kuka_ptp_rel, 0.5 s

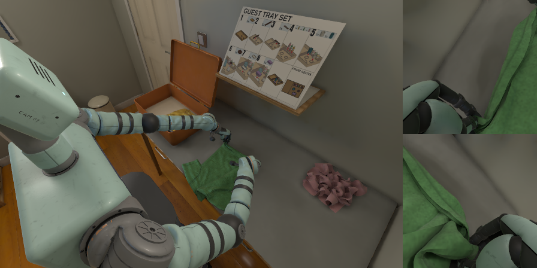R joints 39 15 -33 59 28 -59 48, 587 -131 10, 1 0 -100, 100 9 1, 1, tips 13 36 102, 17 50 104, 4 49 104. L joints 54 14 -44 37 58 -44 13, 624 98 28, 0 0 -100, -91 42 1, 0, tips 13 -46 100, 18 -50 106, 4 -35 99. Torso joints 344. Base. Camera 92 -378 836, 42 55 -72, 75 -66 -7

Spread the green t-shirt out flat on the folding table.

R: PTP_REL {A1 0.22, A2 -0.02, A3 0.04, A4 -0.29, A5 0.16, A6 0.07, A7 -0.16}
R: GRIP(22.8)
R: SET_thumb({thumb_x -0.6, thumb_y -13.5, thumb_z 2.9})
R: SET_index({index_x 1.2, index_y 8.3, index_z 2.6})
R: SET_middle({middle_x 0.0, middle_y 6.5, middle_z 1.2})
L: PTP_REL {A1 0.11, A2 -0.11, A3 0.02, A4 -0.31, A5 0.11, A6 0.09, A7 -0.21}
